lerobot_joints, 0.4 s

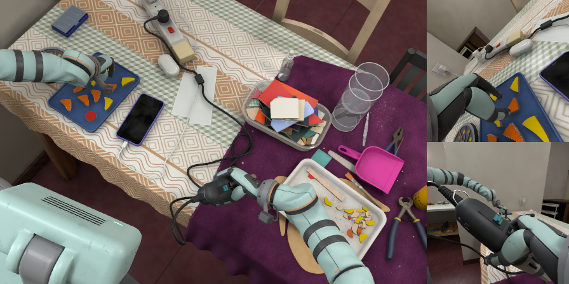R joints 97 59 -99 97 -13 50 115, 449 -24 152, -61 48 -63, 45 87 22, 14, tips 9 14 106, 16 45 102, 4 36 93. L joints 71 90 -79 106 65 -57 92, 547 422 49, 0 0 -100, -93 -36 0, 14, tips 13 -21 105, 13 -58 106, 5 -37 62. Torso joints 171. Base. Camera 126 -202 1155, 38 23 -90, 63 -77 7
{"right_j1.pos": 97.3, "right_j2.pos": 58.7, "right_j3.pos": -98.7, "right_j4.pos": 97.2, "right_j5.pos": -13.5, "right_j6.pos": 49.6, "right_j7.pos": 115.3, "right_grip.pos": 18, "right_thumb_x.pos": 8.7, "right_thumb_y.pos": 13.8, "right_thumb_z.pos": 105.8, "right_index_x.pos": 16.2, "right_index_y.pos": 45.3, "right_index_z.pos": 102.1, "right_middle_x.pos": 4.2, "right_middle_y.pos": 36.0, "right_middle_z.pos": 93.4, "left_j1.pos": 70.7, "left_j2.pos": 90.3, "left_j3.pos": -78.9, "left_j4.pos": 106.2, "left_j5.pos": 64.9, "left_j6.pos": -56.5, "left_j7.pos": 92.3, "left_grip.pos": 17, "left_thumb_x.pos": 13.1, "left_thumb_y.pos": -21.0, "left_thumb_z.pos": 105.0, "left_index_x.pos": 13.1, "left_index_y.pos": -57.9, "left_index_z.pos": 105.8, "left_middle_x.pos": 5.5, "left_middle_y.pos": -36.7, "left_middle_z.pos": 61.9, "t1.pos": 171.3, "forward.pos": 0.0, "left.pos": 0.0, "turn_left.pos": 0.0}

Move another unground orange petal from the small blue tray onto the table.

{"right_j1.pos": 97.6, "right_j2.pos": 58.8, "right_j3.pos": -98.8, "right_j4.pos": 97.2, "right_j5.pos": -13.5, "right_j6.pos": 49.5, "right_j7.pos": 115.5, "right_grip.pos": 0, "right_thumb_x.pos": 10.8, "right_thumb_y.pos": 30.3, "right_thumb_z.pos": 104.9, "right_index_x.pos": 16.8, "right_index_y.pos": 30.1, "right_index_z.pos": 94.9, "right_middle_x.pos": 5.1, "right_middle_y.pos": 29.4, "right_middle_z.pos": 87.0, "left_j1.pos": 68.2, "left_j2.pos": 96.4, "left_j3.pos": -80.3, "left_j4.pos": 106.5, "left_j5.pos": 69.2, "left_j6.pos": -36.2, "left_j7.pos": 61.1, "left_grip.pos": 19, "left_thumb_x.pos": 13.1, "left_thumb_y.pos": -20.0, "left_thumb_z.pos": 105.0, "left_index_x.pos": 13.0, "left_index_y.pos": -58.2, "left_index_z.pos": 105.8, "left_middle_x.pos": 5.4, "left_middle_y.pos": -36.8, "left_middle_z.pos": 61.7, "t1.pos": 171.5, "forward.pos": 0.0, "left.pos": -0.1, "turn_left.pos": 0.0}
